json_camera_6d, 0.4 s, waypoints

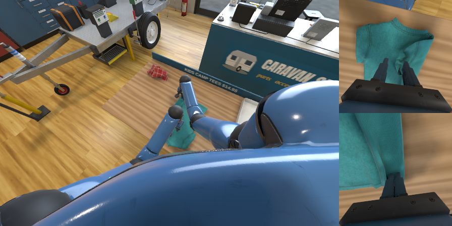R 120 -136 967, 7 37 93, -85 -47 25, 7. L 34 96 759, 1 44 90, -85 -47 24, 40. Base. Head -18 62. Camera 808, 0 -47 -88
{"right": {"position": [0.120, -0.136, 0.967], "rotation": [-0.525, 0.803, -0.283, -0.848, -0.467, 0.248], "gripper": 0.007}, "left": {"position": [0.034, 0.096, 0.759], "rotation": [-0.533, 0.764, -0.364, -0.846, -0.474, 0.245], "gripper": 0.040}, "base": [0.000, 0.000, 0.000], "head": [-0.312, 1.082]}

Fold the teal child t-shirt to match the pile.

{"right": {"position": [0.110, -0.140, 0.972], "rotation": [-0.525, 0.803, -0.281, -0.848, -0.468, 0.249], "gripper": 0.008}, "left": {"position": [0.034, 0.096, 0.760], "rotation": [-0.533, 0.764, -0.364, -0.846, -0.473, 0.245], "gripper": 0.040}, "base": [0.000, 0.000, 0.001], "head": [-0.312, 1.082]}
